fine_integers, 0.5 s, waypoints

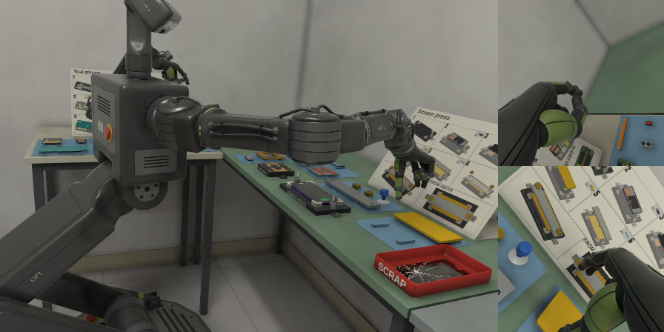R 590 -453 87, 17 -11 -98, 98 8 16, 87, tips 15 -4 124, 24 97 126, 7 97 125, -10 40 66, -21 40 59. L 327 468 230, 31 15 -94, -85 -39 -34, 0, tips 33 -78 94, 29 -110 121, 5 -40 64, -10 -37 59, -22 -38 55. Base. Camera -331 -1019 403, 55 78 -28, 83 -55 8
58970,-45290,8722,20073,21512,556,8657,1539,-423,12425,2399,9722,12567,656,9748,12509,-964,3981,6572,-2115,3952,5927,32692,46765,23044,-23856,15214,-2566,0,3287,-7802,9446,2883,-10973,12144,538,-4001,6375,-1002,-3739,5857,-2223,-3781,5478,0,0,0

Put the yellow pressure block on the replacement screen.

57061,-52136,6878,24188,19799,-90,8622,1547,-412,12428,2395,9741,12563,652,9768,12509,-983,4034,6542,-2146,3938,5841,32696,46746,23065,-23850,15205,-2582,0,3322,-7782,9510,2880,-10956,12117,537,-3993,6373,-1004,-3741,5846,-2203,-3791,5479,10,9,2
